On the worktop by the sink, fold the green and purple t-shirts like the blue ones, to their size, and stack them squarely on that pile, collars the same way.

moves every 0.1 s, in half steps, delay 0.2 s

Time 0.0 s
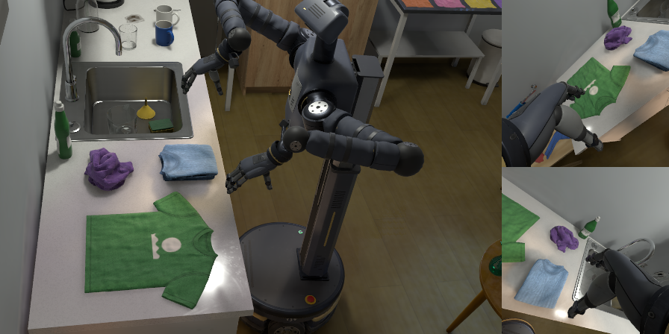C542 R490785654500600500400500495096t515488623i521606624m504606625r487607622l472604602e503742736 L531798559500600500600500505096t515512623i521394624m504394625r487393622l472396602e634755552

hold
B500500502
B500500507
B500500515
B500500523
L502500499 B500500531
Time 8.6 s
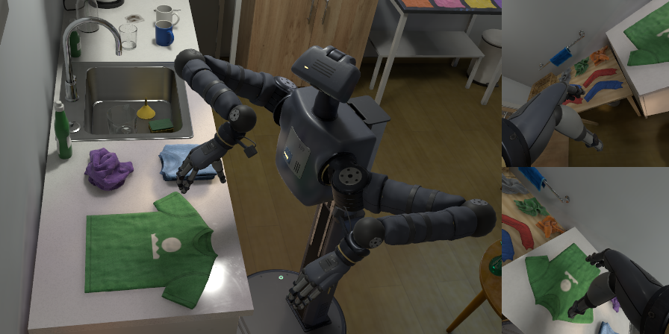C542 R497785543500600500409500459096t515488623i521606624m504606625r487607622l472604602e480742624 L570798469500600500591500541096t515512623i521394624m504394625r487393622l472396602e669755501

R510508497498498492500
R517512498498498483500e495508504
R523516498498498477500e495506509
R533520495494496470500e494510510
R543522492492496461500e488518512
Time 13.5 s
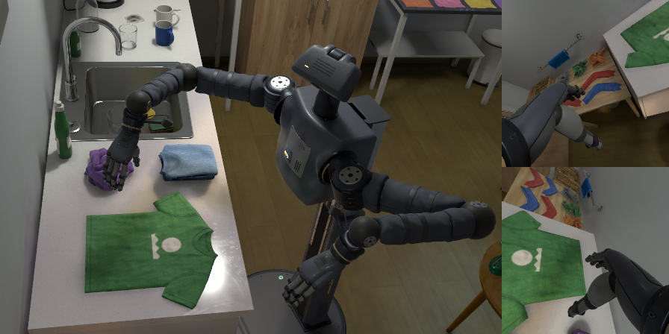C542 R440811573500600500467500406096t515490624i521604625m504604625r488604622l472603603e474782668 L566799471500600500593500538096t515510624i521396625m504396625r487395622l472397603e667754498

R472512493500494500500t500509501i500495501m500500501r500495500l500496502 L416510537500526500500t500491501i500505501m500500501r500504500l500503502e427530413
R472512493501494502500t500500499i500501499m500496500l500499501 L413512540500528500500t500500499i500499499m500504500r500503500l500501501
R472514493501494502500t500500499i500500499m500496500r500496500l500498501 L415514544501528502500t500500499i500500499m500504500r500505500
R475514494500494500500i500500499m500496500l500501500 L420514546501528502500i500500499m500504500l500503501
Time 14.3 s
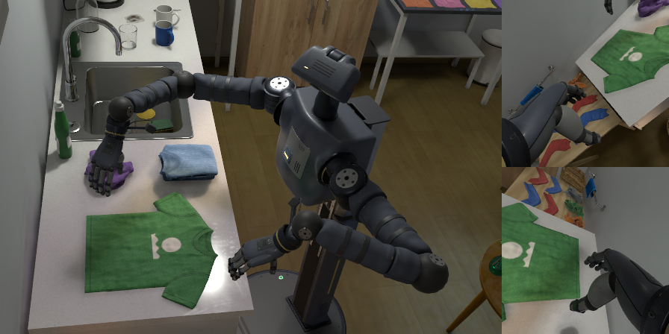C542 R428816570500600500475500403083t515498625i521596626m504596626r488595622l472598606e473785661 L532804488501600500600499498082t515500625i521404626m504402626r488405622l472403606e634770466

R479516497500494500500t500505501i500499500m500499500r500496500l501495502 L453518559499528503500t500506499i500501499m500505500r500504500l500503501
R482516495500494500500t500520500i500490500m500494499 L459520562501530502500l500502501
R483516497498494501500t500503500i500497500m500495500r500496500 L464520564500532500500t500497500i500503500m500505500r500504500l500504502e424534495
R482516495498494501500t500499499i500498499m500495500l500497501 L466522568500532500500m500501500r500503500
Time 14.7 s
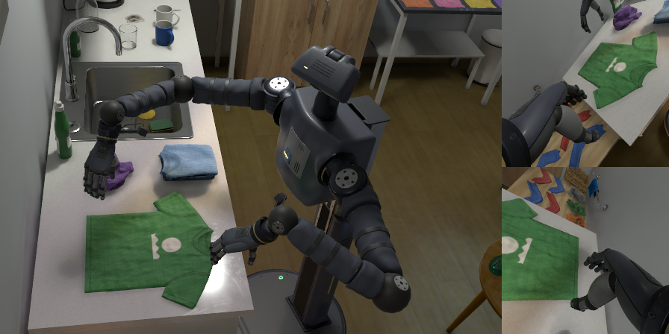C542 R424820569500600500479500402075t515502625i521593626m504592626r488592622l472595607e472786656 L522807498500600500598500480073t515496625i521408626m504408626r488408621l472406607e614783460

R480516496501494502500t500503499i500497500m500496500r500495500l500496501 L466522572500532500500t500485499i500508500m500504499r500505500l500506501
R482516495501494502500t501520497i500489499m500494499 L468524576500532500500t500497500i500504500m500504500
R483516497500494500500t500502500i500495500m500496500r500495500l500496500 L468526576501532502500t500498500i500504500m500505500r500505500l500504500
R483516497500494500500t500504500i500496500m500496500r500497500 L469530578501534502500t500499500m500501500r500503500
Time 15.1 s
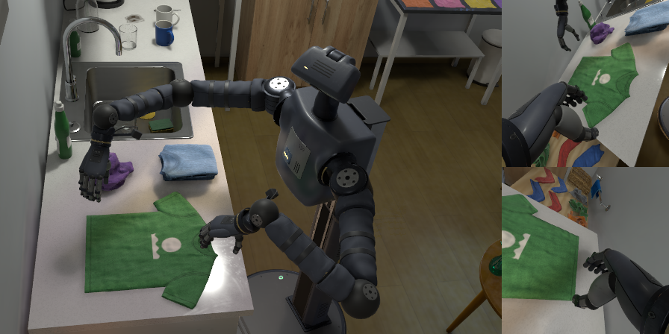C542 R420824568499600500484500401059t515512624i521586626m504586625r488586622l473588609e472788652 L513813515500600500589499454058t515487625i521415626m504413625r488414621l472413609e597791459

R482518495500492500500t499493501i500500501r500496500l500496500 L471532581500534500500t500489499i500505500m500502500r500504500l500503500
R483520497500494500500i500499500m500498500 L472532580500532500500t500499500i500501500m500501500
R485520496500494500500t500498500i500498500m500497500r500497500l500497500 L471534578500532500500t501487498i500509499m500507499r500503500l500503500
R488520497500494500500 L476536578501532502500t500503500i500503500m500503500
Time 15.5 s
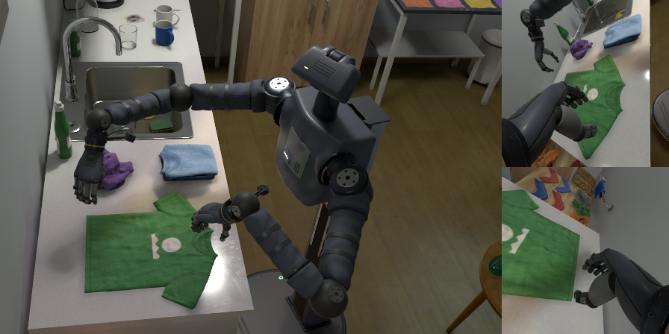C542 R416828567500600500489500401049t515517624i521580626m504581625r488581622l473583609e471789647 L507819532500600500575499434050t515482624i521419626m504416625r488418621l472416609e580798464

R489522496500494500500t500501500i500498500m500498500r500498500l500498500 L478538578501530502500t500495500i500503500r500502500l500503500
R490526498500494500500t500506499i500497499 L480542574500530500500t499506500m500502500
R490528498500494500500t500501500i500499500 L481544571500528500500t500503500l500501500
R491532500500494500500 L483546566503526501500m500502500
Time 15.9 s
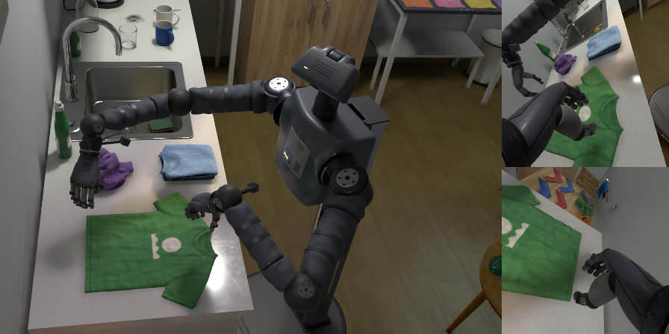C542 R413832567500600500494500400048t515516624i521578626m504578625r488579622l473581609e471790642 L501827549500600500557500418043t515480624i521423625m504420625r488421622l472420609e565805472

R493534499 L488548562503524501500
R495542498501496502500 L490556558500524500500
R496552497501496502500 L492562553500522500500
R497554499500496500500 L492562544501518502500
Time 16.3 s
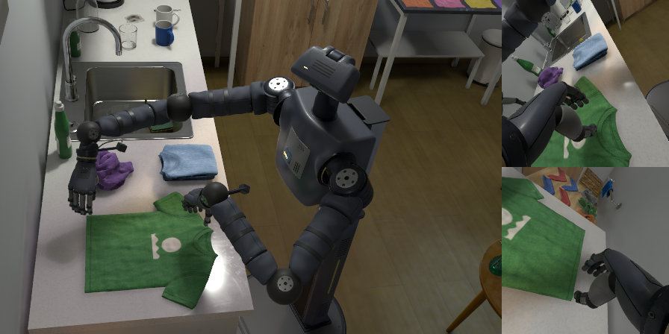C542 R411840567500600500497500400046t515517624i521577626m504578625r488578622l473580609e472792638 L498838563500600500540500408045t515483624i521423625m504422625r488421622l472420609e555811481

R497550499 L494556534501514502500
R498540501500498500500 L497544526500510500500
R500528500 L498532519500506500500
R500512500 L497516508
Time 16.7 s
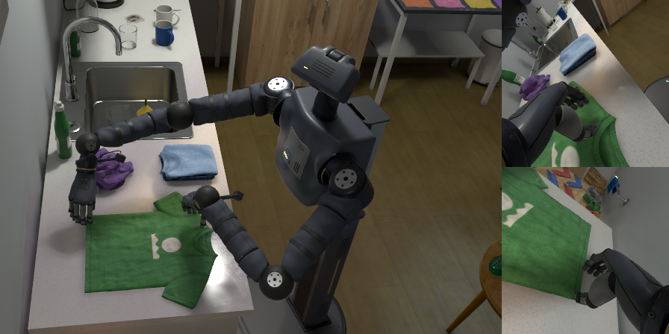C542 R411851566500600500500500400046t515517624i521577626m504578625r488578622l473580609e473796633 L496851572500600500528500404045t515483624i521423625m504422625r488421622l472420609e551818488

hold
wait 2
R500502500 L502502499
R502504499 L503504501
R504506498 L501506502
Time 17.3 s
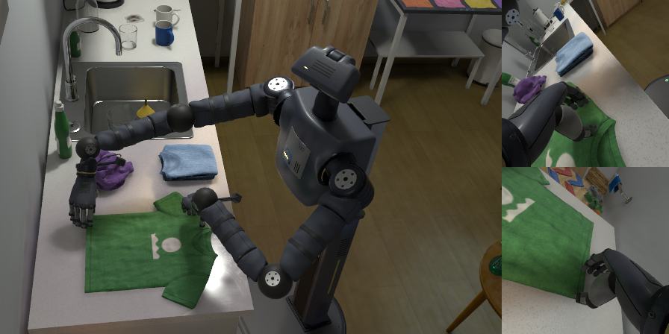C542 R411853566500600500500500400046t515517624i521577626m504578625r488578622l473580609e474797631 L496854573500600500527500404045t515483624i521423625m504422625r488421622l472420609e550820491

R502508499 L500506500
R502510499 L500508500
R504510498 L502508499
R504508498 L502506499
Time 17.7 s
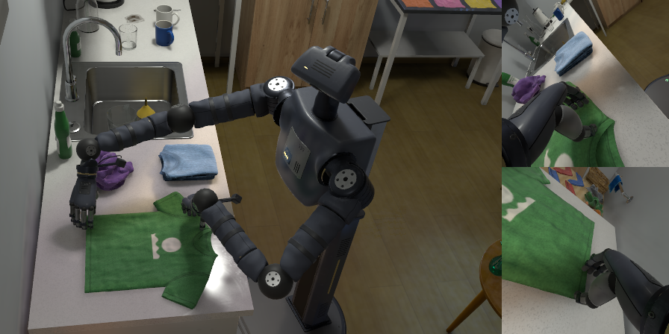C542 R411854566500600500500500400046t515517624i521577626m504578625r488578622l473580609e474798631 L496855573500600500527500404045t515483624i521423625m504422625r488421622l472420609e551820491

R502504499 L500504500
hold
hold
R500500500 L500500500
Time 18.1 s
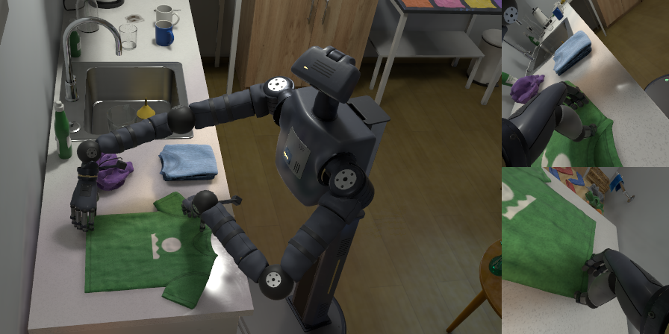C542 R412856566500600500500500400046t515517624i521577626m504578625r488578622l473580609e474799631 L496856573500600500527500404045t515483624i521423625m504422625r488421622l472420609e551821491

hold
R500500500
R500502500 L500502500
R500506500 L500504500
R500508500 L500504500
R500510500 L500504500
L500504500
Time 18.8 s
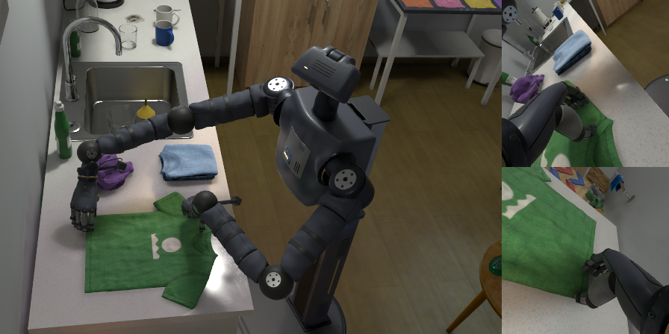C542 R411857566500600500500500400046t515517624i521577626m504578625r488578622l473580609e475799630 L496857573500600500527500404045t515483624i521423625m504422625r488421622l472420609e551821491

R501510502i500501500 L500504500
Ri500502500m499500501
L500504500
L499506498i500499500
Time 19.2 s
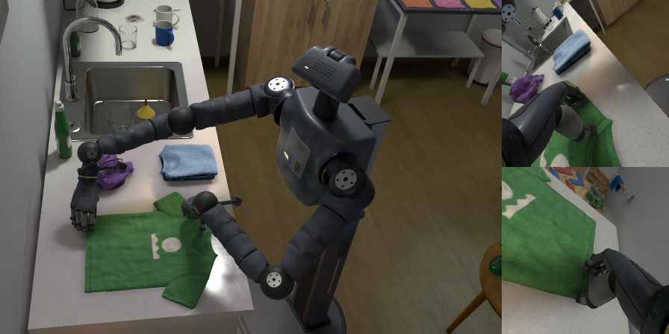C542 R412857566500600500500500400046t515516624i521576625m504577625r488578622l473580609e475799630 L496857573500600500527500404045t515483624i521423625m504422625r488421622l472420609e551821491

Ri501502500m500501501 Lt500501501
L499506498500500500500
hold
Rm500502501 Lt500501500
Rt500499500 Lm499500501
Rt500502500i500498500m500499501r500497500l500497500 Lt500498500i500502500m500503501r500503500l500503500
Rt501512499i500495500m500497500r500494500l500494500 Lt501489498i500505499m500502499r500506500l500506500
Rt502524495i499488498m500494499 L499506498t502478495i500511498m500505498r500506500
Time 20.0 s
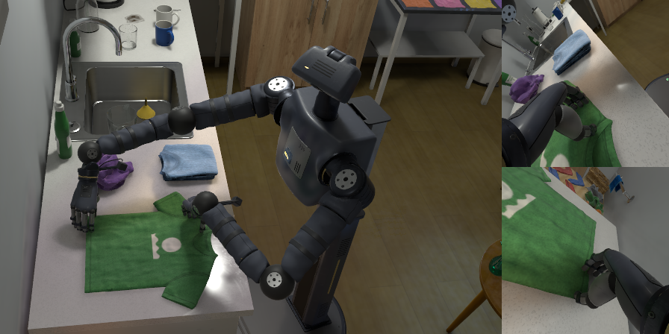C542 R412857566499600499500499400046t515516624i521578625m504577625r488578622l473580609e475799630 L496857573499600500527500404046t515483625i521423625m504422625r488421622l472420609e552821491

Rt503530491i499484497m500491498r500495500l500495500 Lt502473493i500514497m500507498r500505500l500504500
Rt501518495i500488498m500492499r500494500l500495500 Li500511498m500507499r500504500l500504500
Rt500502500i500496500r500493500l500494500 L500504500t500494499r500505500l500505500
R499508503t499493504i500500501m500498501r500493500l500494500 L500504500t499504503i500501501m500503501r500506500l500506500
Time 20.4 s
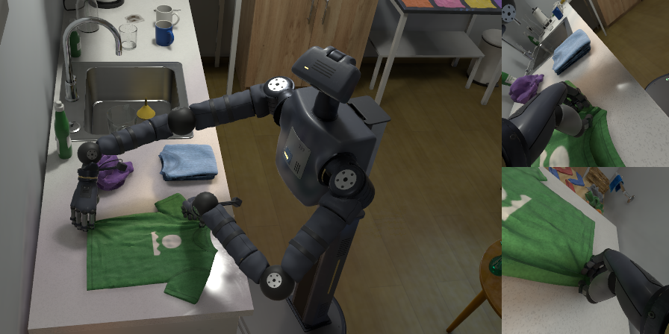C542 R412858565500600499500499400016t517538620i520567624m504570624r488572622l473574609e475799630 L496858573500600500527500404018t516464621i521433624m504428623r488428622l472426609e552821491

Rt499492504i500501501r500495500l500494500 L500504500t499508504i500499502r500505500
Rt499493503i500502501m500500502r500496500 L500506500t499508503i500498502r500504500l501504500
R499510503t499495501m500500501r500497500l500497500 Lm500501501r500504500l501504500
Rt499496501l500498500 Lt500504501l500503500
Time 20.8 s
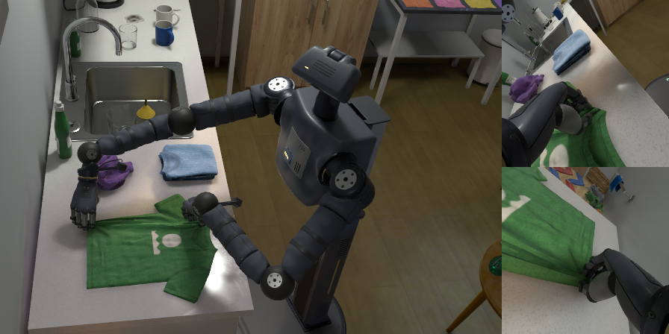C542 R412858565500600499500499400012t516537622i521562624m504565623r488564622l472566610e475799629 L496858573499600500527501404011t516462622i521438624m504433624r488435622l472433609e552822491

Rt499495501i500503501m500501501r500501500l500501500 Lt500505502i500496501m500499501r500499500l500499500
Rt499492501i500506501m500504501r500506500l500506500 Lt500509502i500493501m500497501r500494500l500494500
Rt499490501i500507501m500506501r500509500l500509500 Lt500511502i500492501m500496501r500492500l500492500
Rt500491501i501507501 Lt500511501i500493501m500496501r500494500
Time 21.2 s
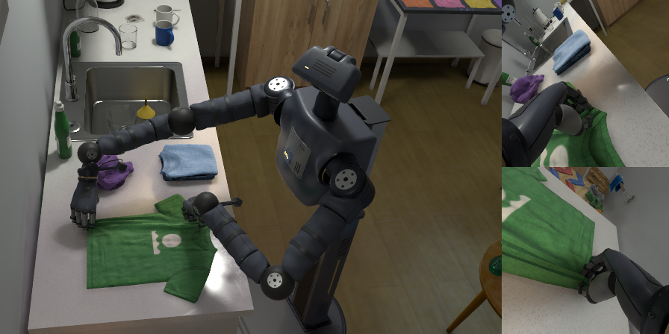C542 R411858565499600499500499400017t516533623i521563624m504565624r488562622l472564610e475799629 L496858574499600501527501404015t515466623i521438624m504434624r488437622l472435609e552822491

Rt500493501i501506501m500505501 L497508499t500510501i501494501m500496501
Rt500494501i501505501m500504502 Lt500509501i501495501
R501512502t500495501i500505501m500504502 L498506496t500508501i501495501m500497501l500499500
Rt500500501i500500501m500500501r500498500l500498500 Lt500502501i500500501m500501501r500502500l500502500
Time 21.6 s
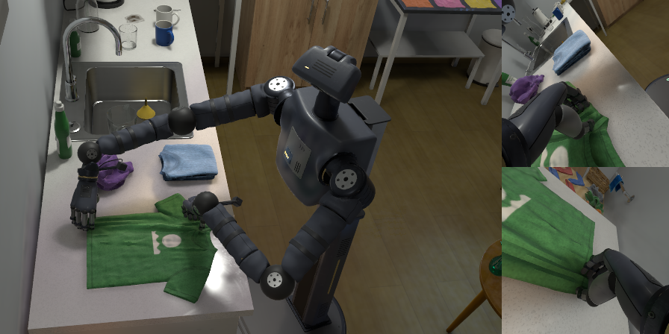C542 R411857566499600500500500400030t515525624i521569625m504569624r488570622l472572610e475799629 L496858574499600500527501404029t515475624i521431625m504430625r488430622l472428609e552821491

R499512503t501513498i500495499m500498500r500495500l500495500 L499508498t501489498i500505499m500502500r500505500l500505500
Rt503527492i499488497m500494498 Lt503474493i499513497m500506498
Rt504533487i499483495m500491497r500496500l500496500 Lt504464487i499518494m500510497r500504500l500504500
Rt503524490m500493498r500497500l500497500 Lt503471488i499516495m500509498r500503500l500503500
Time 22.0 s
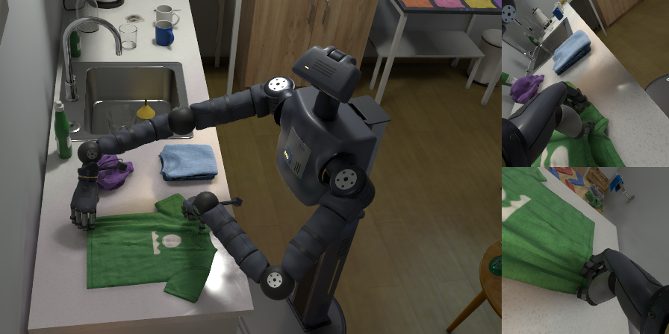C542 R412857566499600500500500400029t515525624i521569625m504569625r488568622l472570610e475799630 L496857573499600500527501404030t515476624i521431626m504430625r488432622l472430609e552821491

Rt501512496m500496500r500497500l500497500 Lt502485494i500511497m500506499r500504500l500504500
Rt500508498i500492499r500497500l500497500 Lt501491497i500509498r500504500l500504500
R501510502t500503500i500493499m500498501r500496500l500496500 L497506499t500497500i500507499m500503500r500504500l500504500
Rt499499501i500495500m500499501r500496500l500496500 Lt499501501i500505499m500502501r500504500l500504500
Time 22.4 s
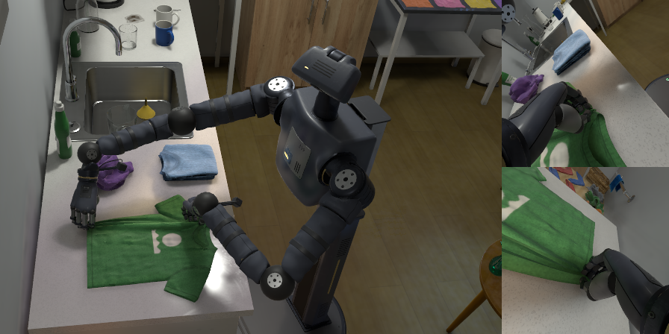C542 R412858565500600500500500400002t517546619i520562623m504562623r488564622l472566610e475799629 L496858573500600500527501404001t517454619i521439624m504438623r488437622l472435609e552822491

Rt499497502i500497500 L500508500t499503502i500503500r500504500
Rt499497502m500500501r500498500l501498500 L499508498t499503502l500502500
Rt499496502i500499500m500501501r499500500l501500500 L499508498t499505501i500501500m500499500r500499500l501500500
Rt499492502i500502501m500502501r500503500l500503500 Lt499508502i500497501m500498501r500496500l500496500
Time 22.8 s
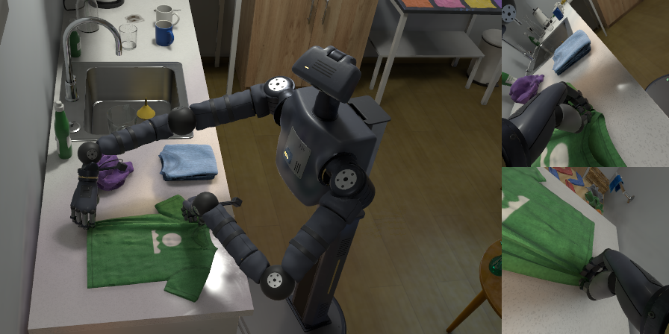C542 R412857565499600499500499400003t516543621i520560624m504561624r488559622l472561610e475799630 L496858574499600501527501404001t516457621i521441624m504440624r488442622l472440609e552822491

R500510504t499490502i501504501m500503501r500505500l500505500 Lt499511502i500495501m500497501r500494500l500494500
Rt499491501 Lt499510502i500494501m500497501r500495500
Rt500493501i501504501m500503501 Lt500509502i500494501m500496501
Rt500498501i500503501r500498500l500498500 L499508498t500505501i500497501m500498501r500502500l500502500
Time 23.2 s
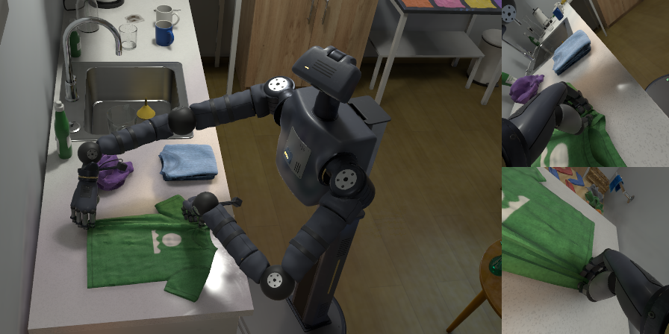C542 R412857565499600499500499400013t515534624i521561625m504562624r488562622l472564610e475799630 L496858574499600501527501404009t515464623i521440624m504439624r488438622l472436609e552822491

Rt501508499i500498500m500500501r500495500l500495500 L499506498t501494499i500503500m500501500r500506500l500506500
Rt502518495i500493498m500497499 Lt502483495i500509498m500504499
Rt503526490i499488496m500494498 L499508498t503473489i500514495m500507497
R499510503t502522490i499488496m500494498r500498500l500498500 Lt504473487i499515494m501508497
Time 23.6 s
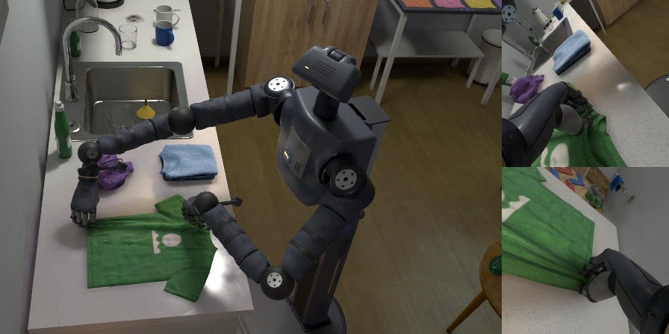C542 R412857566500600500500500400012t515535624i521561625m504562625r488560622l472562610e475799630 L496858574499600500527500404010t515464623i521440625m504438625r488440622l472439609e552821491

Rt503522489i499486495m500494498 Lt504475486i499515493m501508497r500501500l500501500
Rt504526485i499483493m500493497r500498500 Lt504472484i499518492m501508497r500501500
Rt505531481i499479491m501491497l500499500 Lt505469481i499520491m500510496r500502500l500502500
Rt505533480i500478490l500498500 Lt505468481i499521491
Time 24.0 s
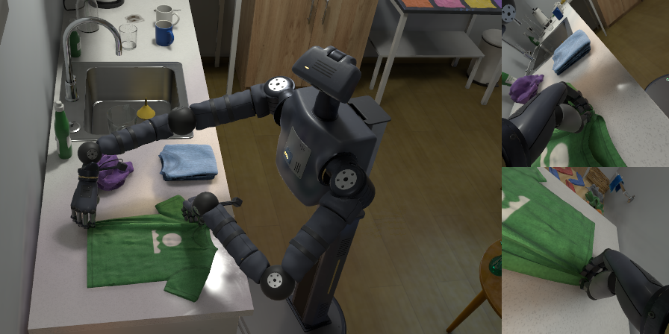C542 R412857565500600500500500400001t516543621i520559625m504559623r488557622l472559610e475799630 L497858573499600500527501404000t516456621i521442624m505441624r488443622l472441609e552822491

Rm501491496r500499500 L497508499t505468480m500510496r500502500
Ri504477490m500490496r500498500 L497508499i503523490m501510496l501502500
Rt507533479l500499500 Lt507467480r500502500
Rm501490496
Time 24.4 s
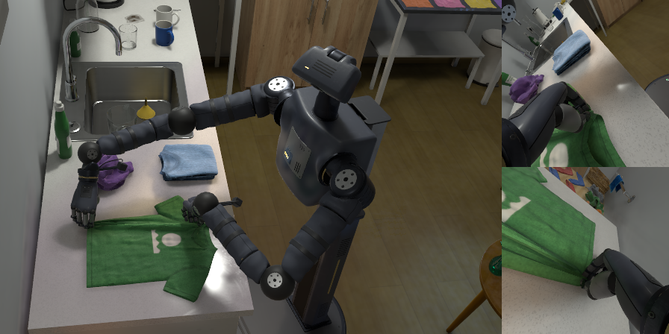C542 R412858566500600500500500400000t514544621i516559624m504558624r488556622l472557610e475799630 L496858573499600501527501404000t514456621i517441624m504442624r488445622l472443609e552822491

Rt506533479i501476490 Lm500511495l500501500
Lt505467479i498524489
Rt505534479l500499500 L502506499
R499502503m501490496r500499500 L500500500r500501500
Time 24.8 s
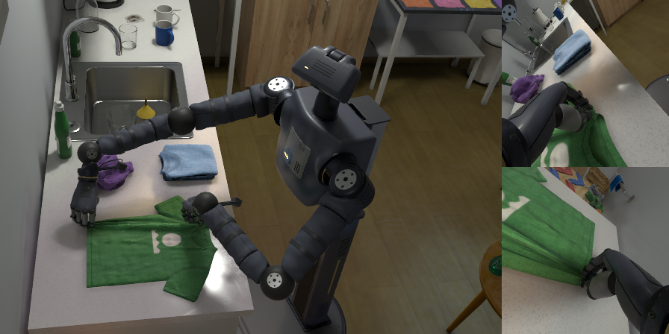C542 R412857566500600500500500400000t516544621i519559625m504557624r488554622l472557610e475799630 L496858573499600501527501404000t516455621i522441625m504442624r488446622l473444609e552822491

R498490501 L499490498m501511495
R499474498i502475489l500499500 L500474500499502498500
R501456497502500499500t506535478i502474489r500499500 L500460500l500501500
R502442499m500489495 L501448502t505466479m501511495
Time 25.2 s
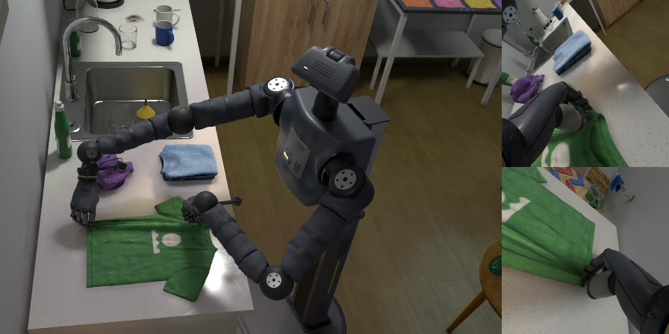C542 R412856566500600500500500400000t515544622i518560625m505557624r488554622l472556610e475799630 L496856573500600500526500404000t516455621i521441625m504443624r488447622l473445609e552821491

R502436499r500499500l500499500 L501444502
R502434499i498474488r500499500 L499442503i498525489
R502434499m501488495r500499500 L500444504m500512495r500501500
R500432500l501499500 L501444506i498526488
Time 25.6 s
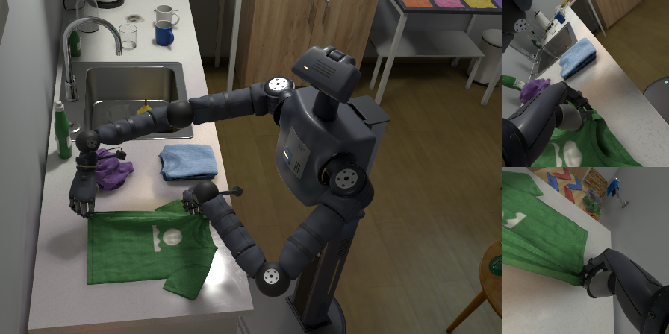C542 R412844565500600501500501400000t516547621i522560626m504557625r488553622l472555610e473795633 L496845573500600500526500403000t517455622i521441625m504443624r488447622l472446609e548817490

R501432502i498473488 L503444510t504466478l500501500
R503432501t505534478r500499500e494464505 L502444513t504465478i497526488m501512495r500501500
R503436501e492462502 L500446513
R501442502i499473487 L499454512i498527488l500501500
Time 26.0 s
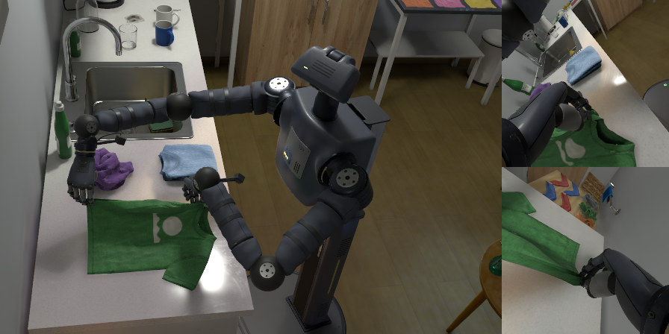C542 R412829565500600501500501400000t516546621i521559626m505556625r488552622l473554610e472789635 L496833575500600500526500403000t516455621i521441626m503444625r488448622l472446609e544812491

R501452502m500488494 L501462511499500498500r500501500
R500462500 L500470509m502512494l500501500
R500474500 L501480506t505465477i497527487r500501500
R502486499 L500490504
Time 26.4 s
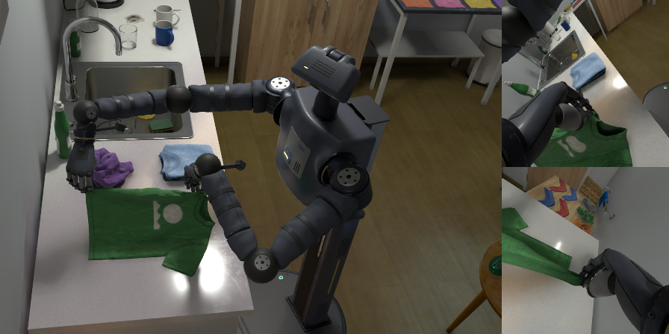C542 R412818566500600501500501400000t516547621i521560626m504556625r488551622l473553610e471782636 L496824577501600500526500403000t517454622i522441626m503445625r488449622l472447609e539806492

hold
R500500500
hold
L502500499
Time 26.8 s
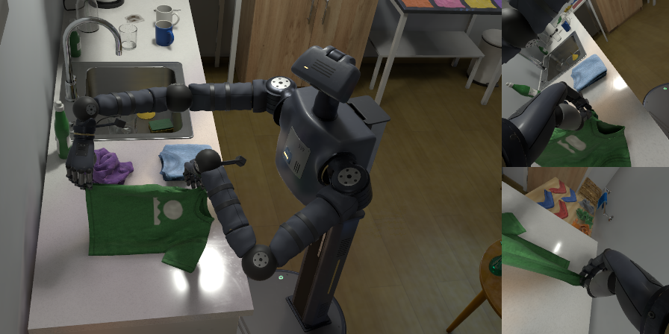C542 R412815565500600501500501400000t516547621i521560626m504556625r488551622l473553610e471780635 L496822578501600500526499403000t517454622i522441626m505445625r488450622l472448609e538805493

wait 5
L500500500
hold
R501492502 L501492502
R500482504 L501482506
R501468511 L502470513
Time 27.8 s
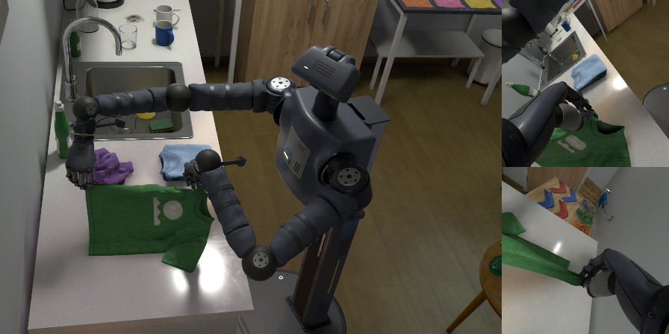C542 R412815566500600501501501400000t516547621i521560626m504556625r488551622l473553610e471781635 L496822578501600500526499403000t517454622i522441626m505445625r488450622l472448609e538805493

R501458515 L502460517
R501448520 L500450522499500503500
R501442524498500501500 L499444530
R501442529 L501442533
